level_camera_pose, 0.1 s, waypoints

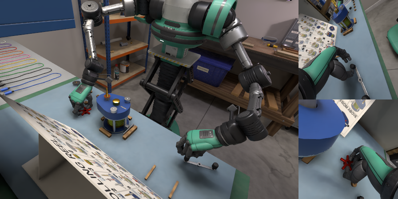R -243 514 528, 1 100 -1, -49 0 -87, 8, tips 17 30 107, 18 63 108, 7 43 68, -10 41 61, -21 40 56. L 203 456 313, -2 100 -2, 97 2 -25, 32, tips 15 -23 124, 24 -70 125, 6 -70 125, -10 -40 66, -21 -39 60. Base. Camera 525, 8 60 79, 99 -12 0
R439628382501600499451500413008t500500500i500500500m500500500r500500500l500500500 L551614328498600498597502475032t500500500i500500500m500500500r500500500l500500500 B500500500

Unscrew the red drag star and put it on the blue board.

R439628382501600499451500413011t500497500i500501500 Li500501500m500499500r500500499
